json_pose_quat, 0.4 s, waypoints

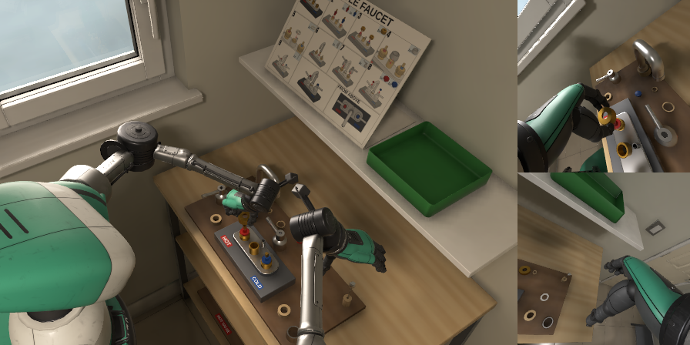R 570 27 327, 0 0 -100, 100 0 0, 96, tips 15 -12 123, 21 106 124, 4 106 125, -13 107 122, -28 104 102. L 445 357 139, 2 0 -100, 36 -93 0, 30, tips 15 -23 124, 24 -68 125, 6 -68 125, -10 -42 56, -22 -42 51. Base. Camera 195 -479 1237, 22 65 -73, 95 -31 2
{"right": {"position": [0.570, 0.027, 0.327], "rotation": [0.002, -0.707, -0.708, 0.000], "gripper": 0.096, "thumb": [0.015, -0.012, 0.123], "index": [0.021, 0.106, 0.124], "middle": [0.004, 0.106, 0.125], "ring": [-0.013, 0.107, 0.122], "little": [-0.028, 0.104, 0.102]}, "left": {"position": [0.445, 0.357, 0.139], "rotation": [0.000, 0.984, 0.181, 0.009], "gripper": 0.030, "thumb": [0.015, -0.023, 0.124], "index": [0.024, -0.068, 0.125], "middle": [0.006, -0.068, 0.125], "ring": [-0.010, -0.042, 0.056], "little": [-0.022, -0.042, 0.051]}, "base": [0.000, 0.000, 0.000]}

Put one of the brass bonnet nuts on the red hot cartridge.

{"left": {"position": [0.442, 0.348, 0.120], "rotation": [-0.002, 0.980, 0.198, 0.005], "gripper": 0.015, "thumb": [0.017, -0.038, 0.121], "index": [0.023, -0.061, 0.124], "middle": [0.006, -0.060, 0.122], "ring": [-0.010, -0.043, 0.056], "little": [-0.021, -0.041, 0.051]}}
